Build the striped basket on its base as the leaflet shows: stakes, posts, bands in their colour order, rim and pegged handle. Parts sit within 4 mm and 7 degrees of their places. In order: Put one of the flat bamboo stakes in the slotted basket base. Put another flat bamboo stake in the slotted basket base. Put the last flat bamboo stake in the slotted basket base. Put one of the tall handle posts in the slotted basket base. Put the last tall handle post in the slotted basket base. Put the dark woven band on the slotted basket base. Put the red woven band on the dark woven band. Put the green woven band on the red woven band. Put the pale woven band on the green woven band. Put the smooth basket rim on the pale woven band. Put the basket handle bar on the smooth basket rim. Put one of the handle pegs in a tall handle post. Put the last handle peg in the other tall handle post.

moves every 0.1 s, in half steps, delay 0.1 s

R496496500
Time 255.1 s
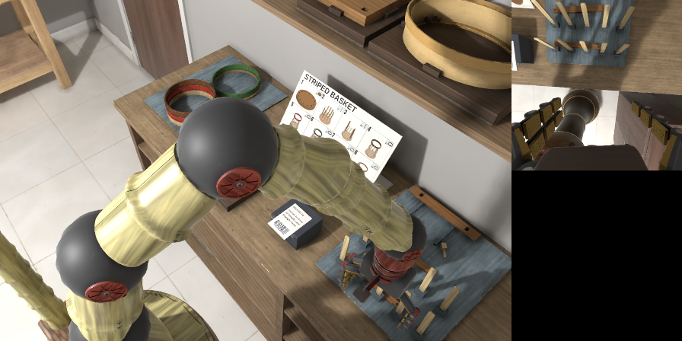C550 R547738351499600500570500429132e479591332

B502503500
B506510500
B512519500
B518528500
B523536500
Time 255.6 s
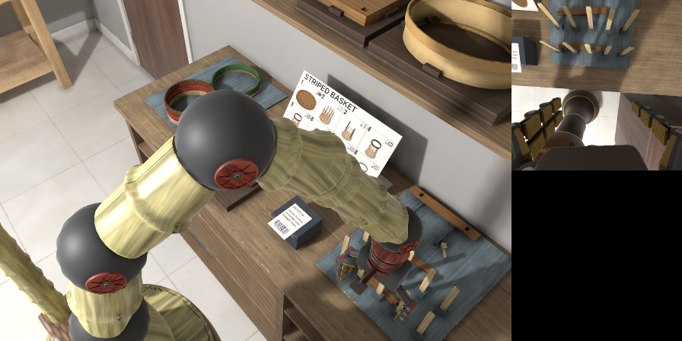C550 R545738357499600500570501429132e478591338

B527543501
B531549501
B533554500
B535556500
B536556501
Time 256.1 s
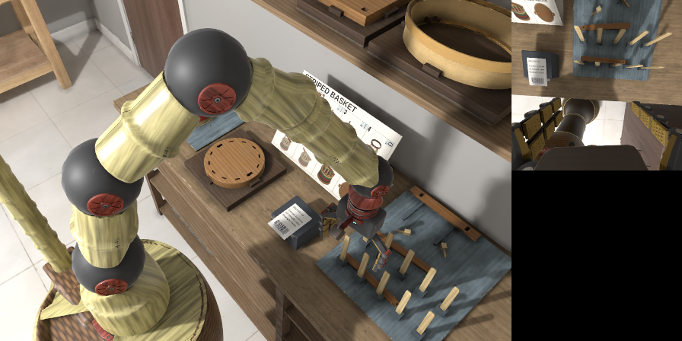C550 R538738387499600500571501429132e471591365

B535555501
B532552500
B529547500
R498496494 B526541501
B522534501
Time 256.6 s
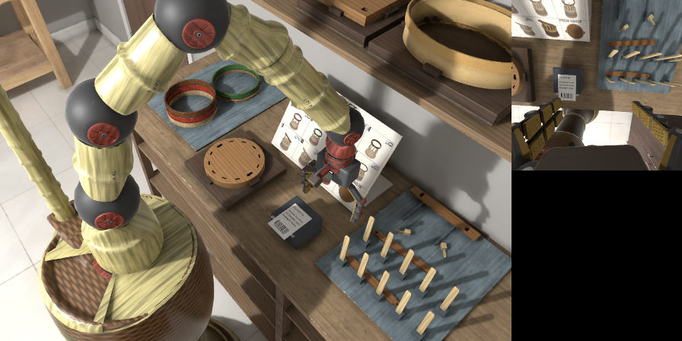C550 R531738420499600500571500429132e464591398

B516526500
B510516500
B504507500
hold
hold
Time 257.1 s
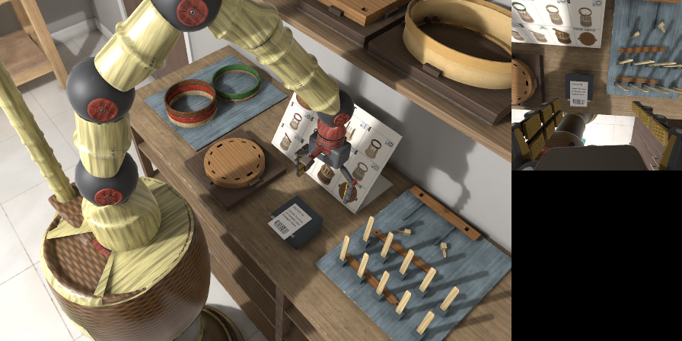C550 R528738431499600500571500429132e460591412

hold
hold
hold
hold
hold
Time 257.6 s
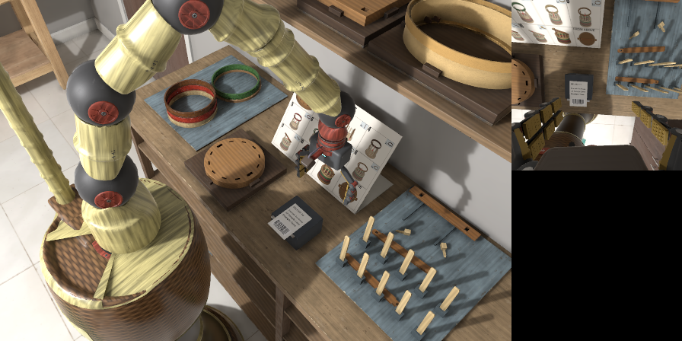C550 R528738431499600500571500429132e461591412

hold
hold
hold
R498496502e500508502
Re496512500
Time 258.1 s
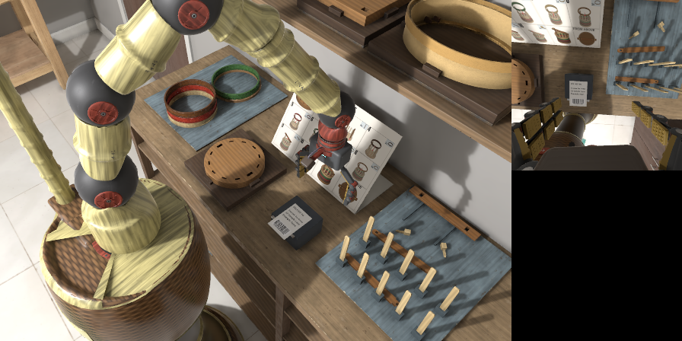C550 R528738431499600500571501429132e461591412

Re492514500
R496494498e490514498
R496494498e490518498
Re488520499
Re488524499
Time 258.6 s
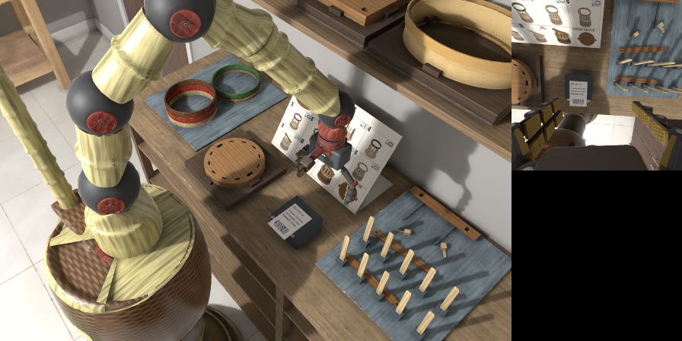C550 R528738431499600500571500429132e457594411

Re486526499
Re486526499
Re486526499
Re488526499
Re488526499
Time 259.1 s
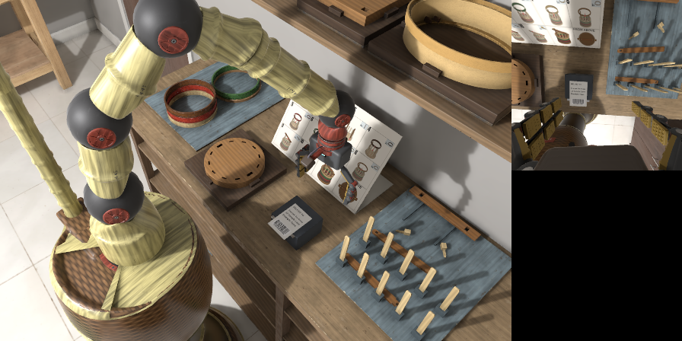C550 R528738431500600500571500429132e452600410

R496496500e490526498
Re490524498
Re492524498
Re492524498
Re492524498
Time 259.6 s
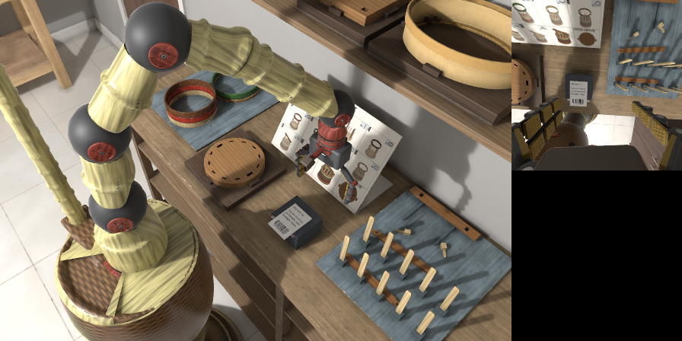C550 R528738431499600500571500429132e447606409

Re492524500
Re492526498
Re492526498
Re494526500
Re494526498
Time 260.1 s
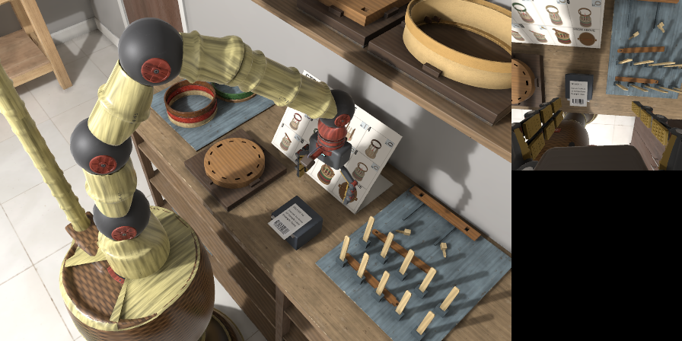C550 R528738431499600500571501429132e443612407

Re494526498
Re494526498
Re494526498
R496498498e494526498
Re496526498
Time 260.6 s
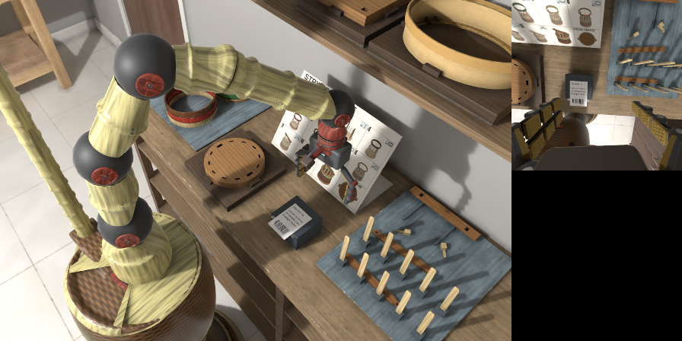C550 R528738431499600500571501429132e440619406

R498498500e496526500
Re498524500
R498498500e500516500
Re502508502
Re504504502
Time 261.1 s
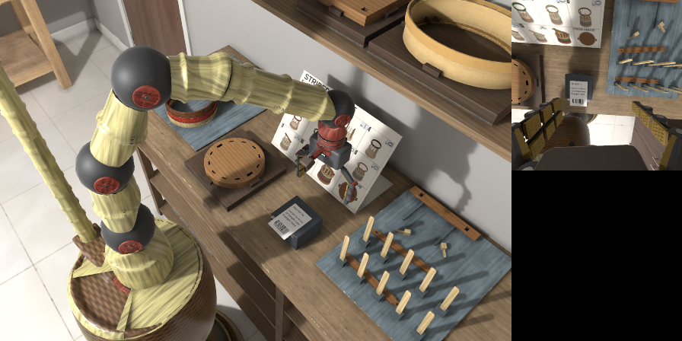C550 R528738431499600500571501429132e437625406

hold
hold
R500502496500492500460
R506506490500480500460
R511514481500464500460
R517520477500452500500
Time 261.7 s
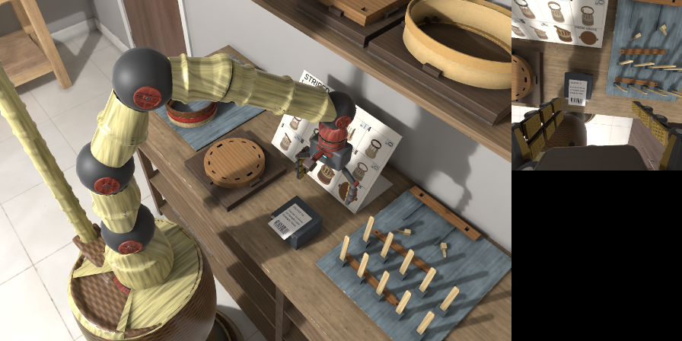C550 R529739429499600500578501437131e439626406

R519522473500444498460
R519522471500442498460
R519522473500442498460
R519522473498442498460
R519522473498442498460
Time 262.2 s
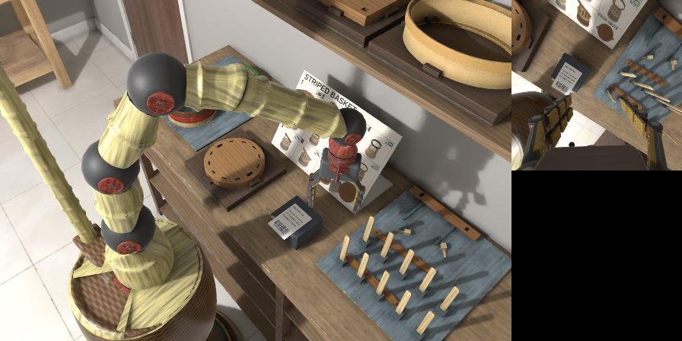C550 R535745423499600500598501481096e444628405

R519522473500442498460
R519524473500442500460
R517524475500442500460
R515528479500442498465
R513530481500446498500
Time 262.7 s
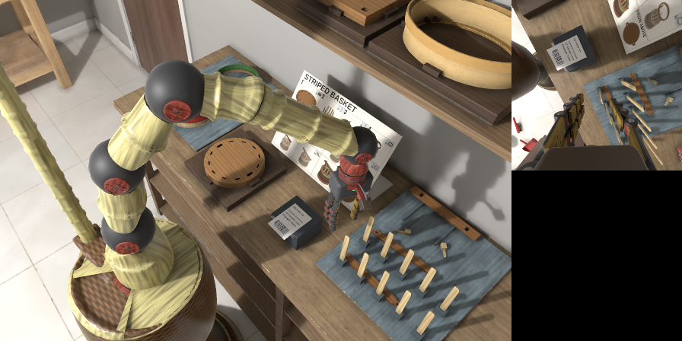C550 R541752416499600500593501536050e451631404

R509526484498462498500
R507522486498478498500
R504512492
R500502496500498500500
hold
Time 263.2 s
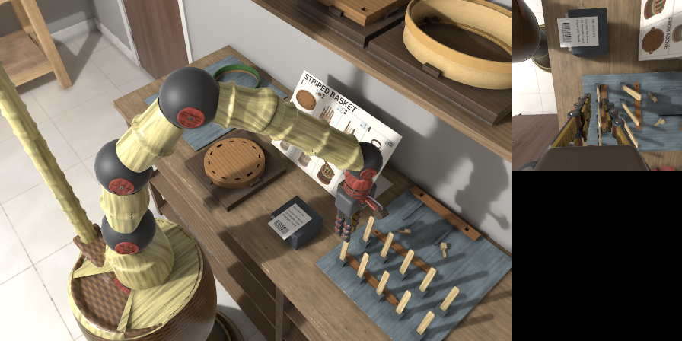C550 R544760412500600500578500563024e456634403

hold
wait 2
R496494500
R494492500
hold
hold
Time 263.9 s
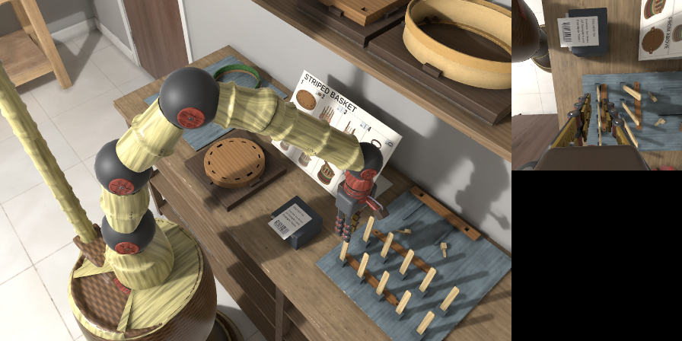C550 R544759412500600500578500563024e456634403

hold
R500512500
R500528500
R500542500
R500546500
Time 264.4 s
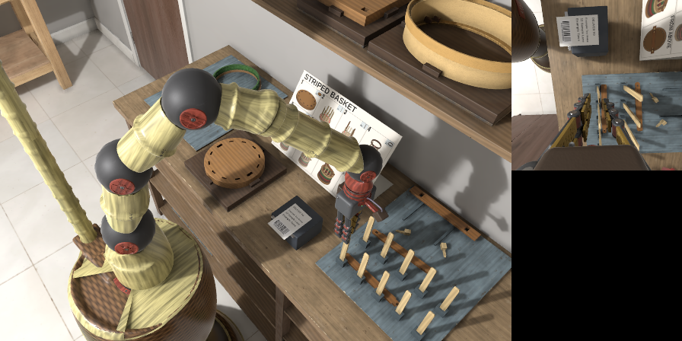C550 R544762412500600500578500563024e458635403

R498540500
R496530500500500498476
R496514500
hold
R498496500
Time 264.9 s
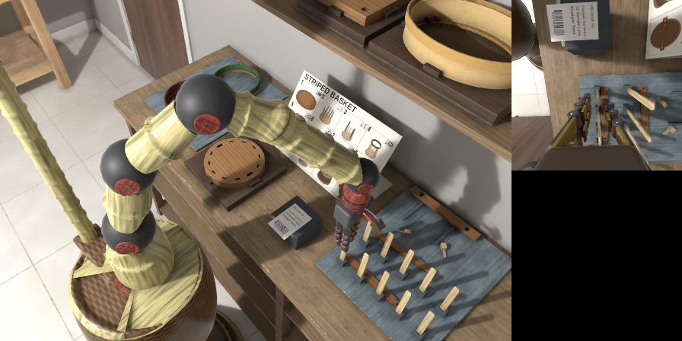C550 R544773412500600500578500563024e463638403

hold
hold
hold
hold
R496494500
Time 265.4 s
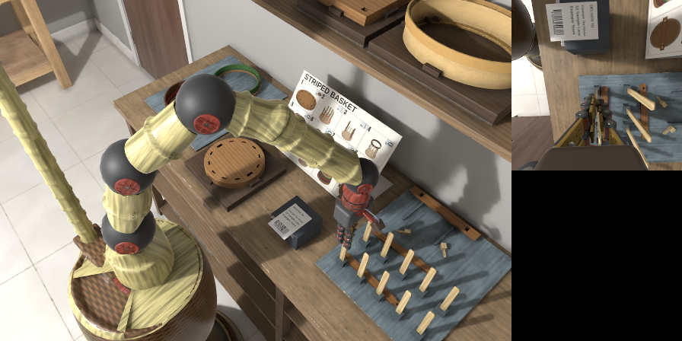C550 R544773412500600500578500563004e463638403

R496484500
R498470500
R498458500
R496448500
R488430509500502500500
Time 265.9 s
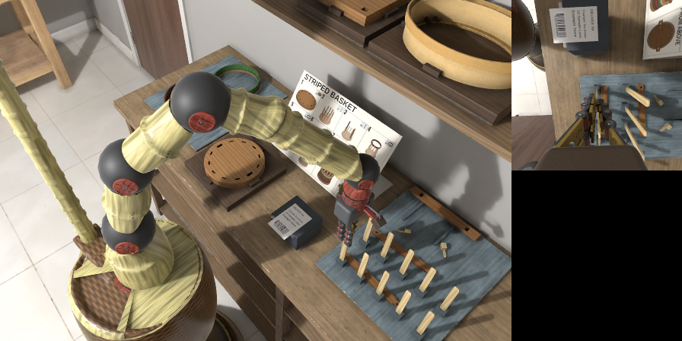C550 R544768412500600500578500563004e460636403

R475418521500508502500
R450432548500516502500
R427458573500522502500
R412482588500528502500
R406492592502530502500
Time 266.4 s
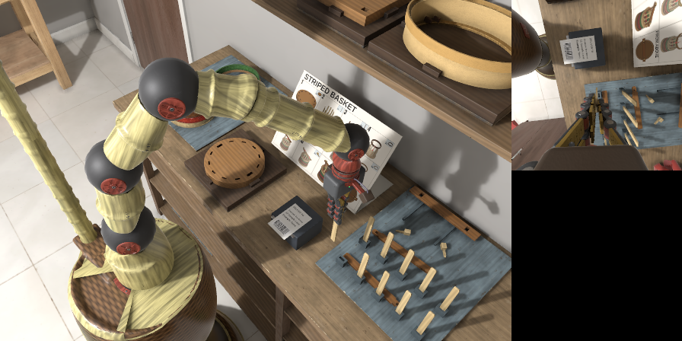C550 R533751424500600499586500552004e442628406

R406498592502530502500
R408498592502530502500
R406500592502530504500
R404500592502530504500
R406500592502530502500
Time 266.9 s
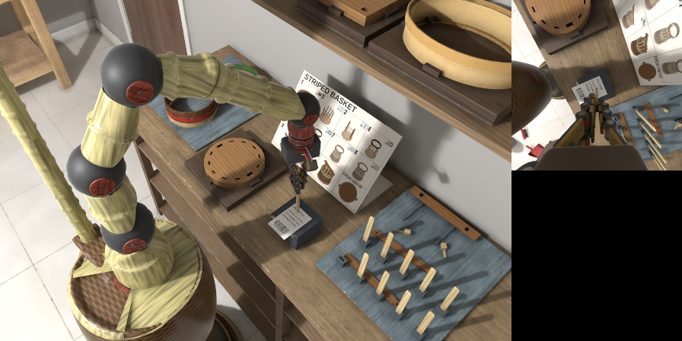C550 R510751446500600499596500528004e431625409

R406498594502528502500
R406498592504528504500
R408498592504530504500
R408498592502530504500
R408500592502530504500
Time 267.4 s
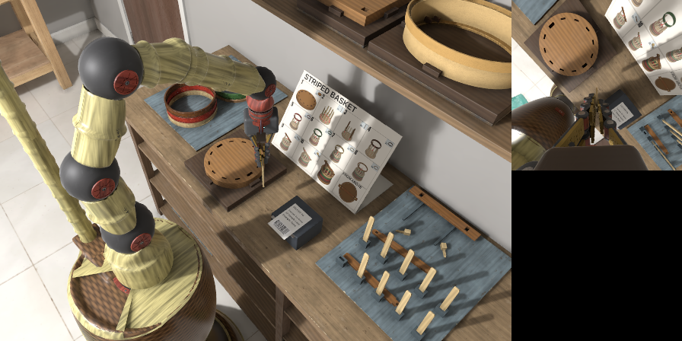C550 R485751472500600499600500501004e422624412

R408500592504530502500
R406500590504530502500
R408502588502526504500
R412506588502522504500
R418514582502516504500
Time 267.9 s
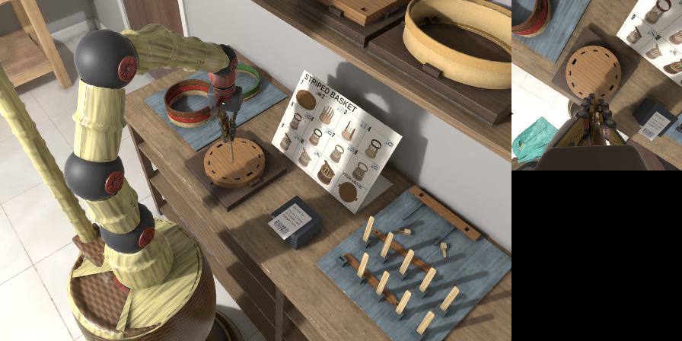C550 R461751496500600499597500474004e419625420

R427516569504510504500
R446514550504506502500
R465510530
R485504513502500502500
R496500502
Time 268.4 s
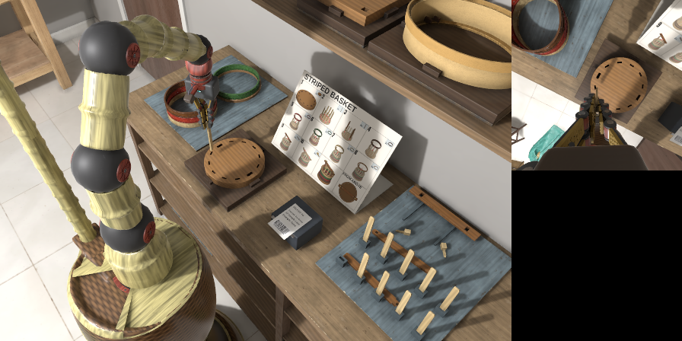C550 R444755513499600500594501465004e417627430

hold
hold
hold
hold
hold
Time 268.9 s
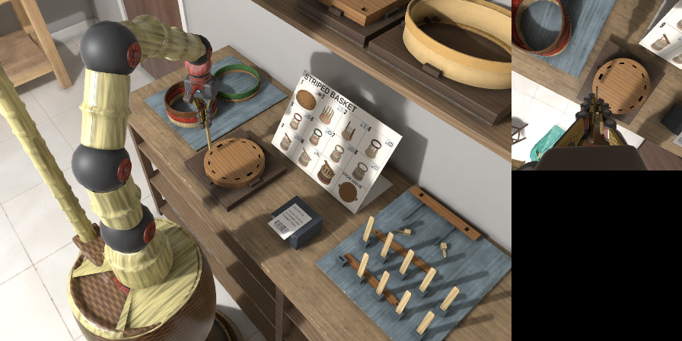C550 R443756514498600501594502466004e417628431

R502498494
hold
hold
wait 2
R500500498
R500506498
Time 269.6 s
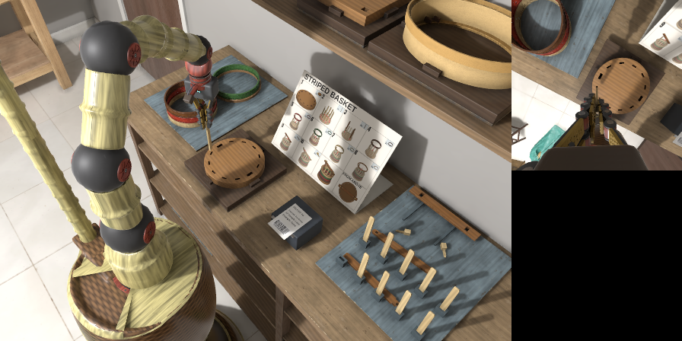C550 R444756514498600501594502466004e417628431

R500508498
R500508498
R500508496
R500508496
R500508498
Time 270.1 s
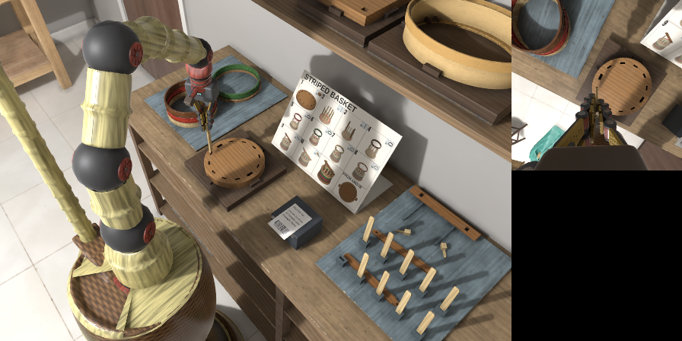C550 R444759514498600500594502466004e418628432

R500508498
R500508496
R500508496
R500508498
R500508498
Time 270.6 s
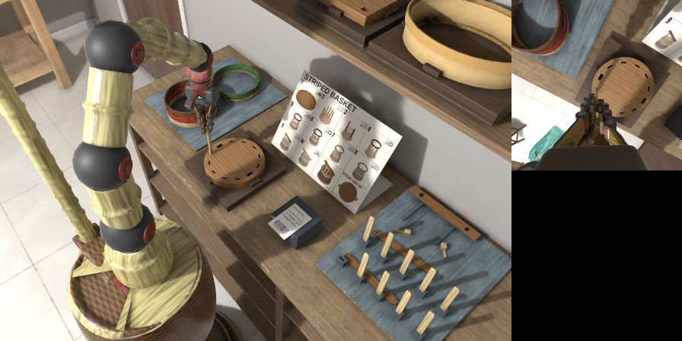C550 R444762514498600500594502466004e419630434

R500508498
R500508496
R500508496
R500506496
hold
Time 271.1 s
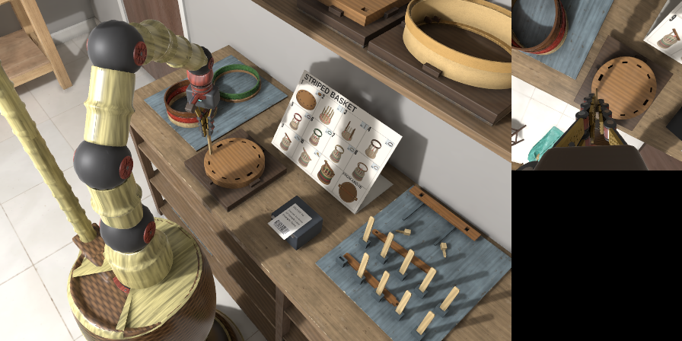C550 R444765514498600501594502466004e419630435

R500498498
hold
hold
R500496496500500500516
hold
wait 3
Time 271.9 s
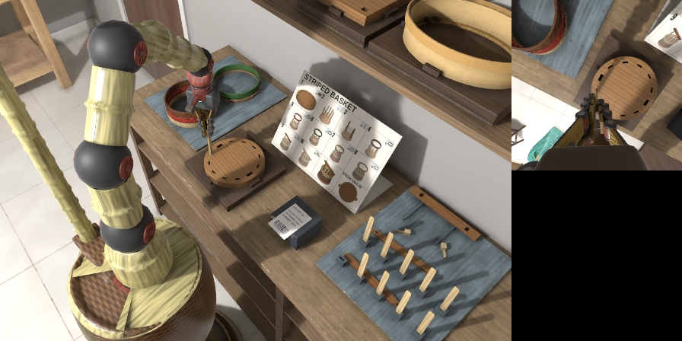C550 R444765514498600500594502466010e419630436

hold
hold
hold
R500490498
R500474498
R502456496
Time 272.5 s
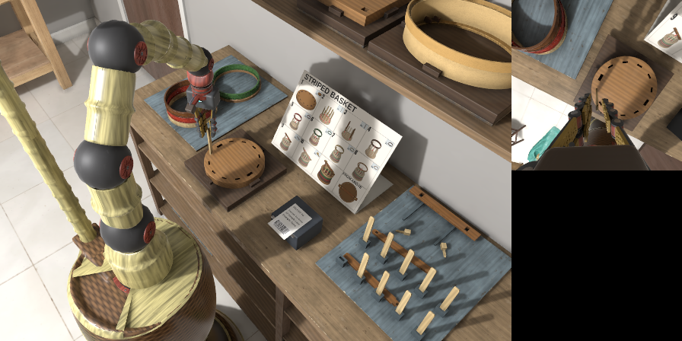C550 R444765514498600500594502466022e419630436

R508442490500498500500
R527446477500494500500
R562472453500484500500
R591496434500478500500
R605504423500476500500
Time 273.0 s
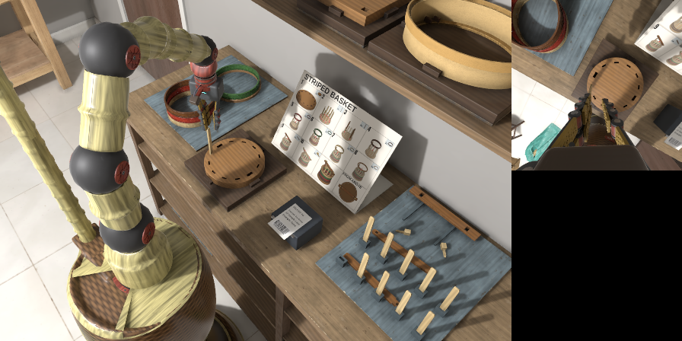C550 R453754507498600501596502474022e420627426

R606504419498474498500
R606504417498472496500
R606504419500474496500
R606506419500474498500
R606506419498474498500
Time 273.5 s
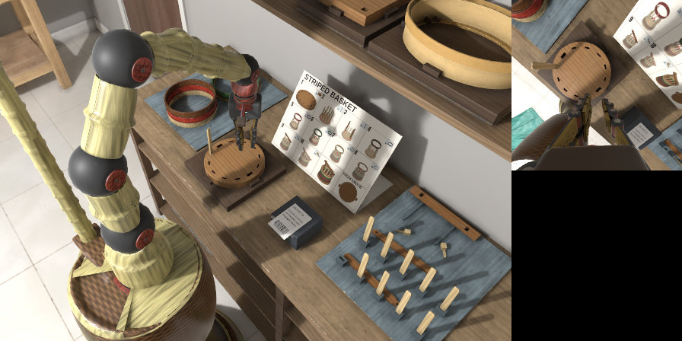C550 R479756488498600501600502495022e426627421

R608506419498474496500
R608506417498472496500
R606504417498472496500
R606506417498474496500
R608506419498474496500
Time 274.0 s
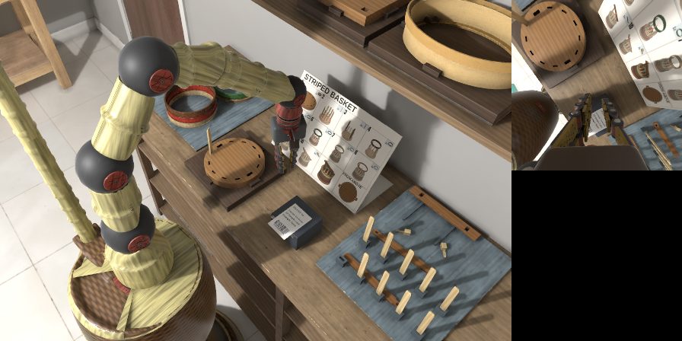C550 R508758467498600501598502521022e438629419

R606506419498474496500
R606506419498474496500
R606504419498472496500
R607504421500472498500
R605506423500474498500
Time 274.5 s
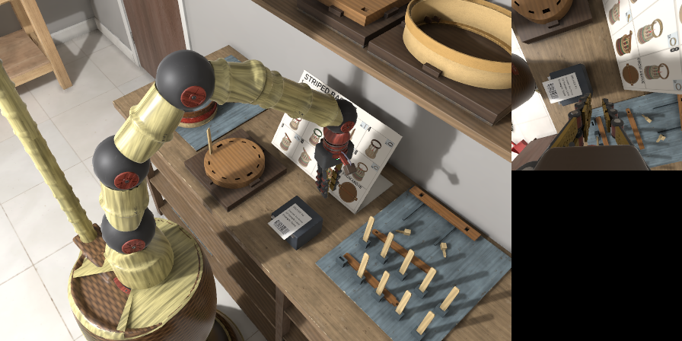C550 R538760446499600500590501544022e455635415

R599506425498476496500
R585504436498478496500
R556502455498484496500
R531500475498492496500
R512496491
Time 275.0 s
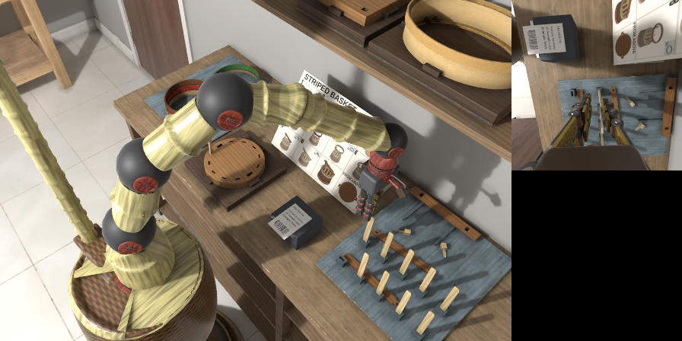C550 R562762428499600500578501562022e471643410

hold
hold
hold
hold
hold
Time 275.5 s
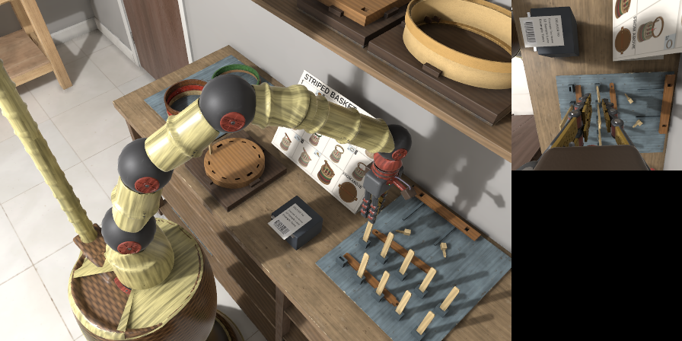C550 R564762427500600500578500563022e472644410

R496496502
hold
hold
R496496500
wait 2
R498506500
R500518500
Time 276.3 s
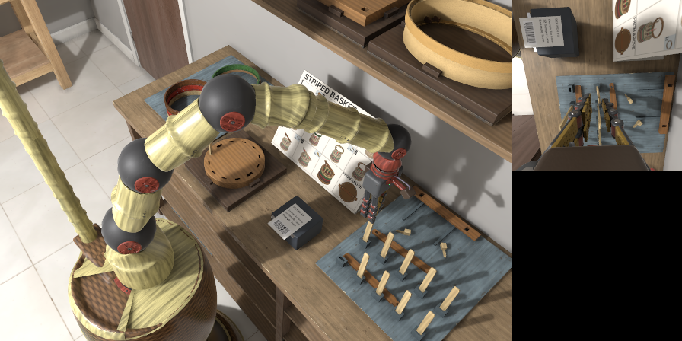C550 R564762427500600500578500563022e472644410

R500530498
R498536498
R496534500
R496526500500500500478
R496514500
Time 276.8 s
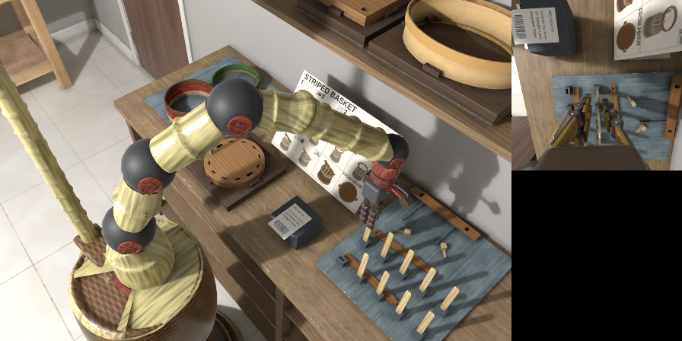C550 R564770427500600500578500563022e475647411

hold
hold
hold
hold
hold
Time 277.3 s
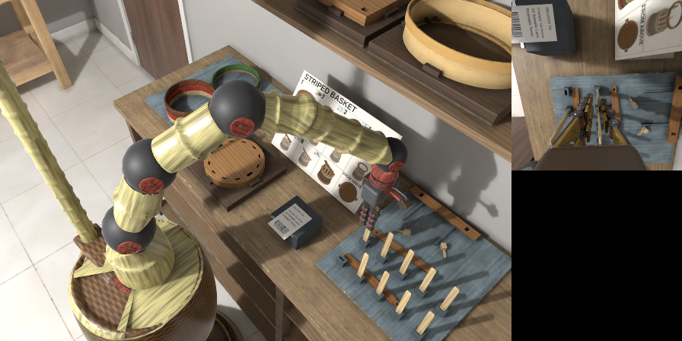C550 R564772427500600500578500563012e476648411

hold
hold
hold
hold
R498486500
R498474500
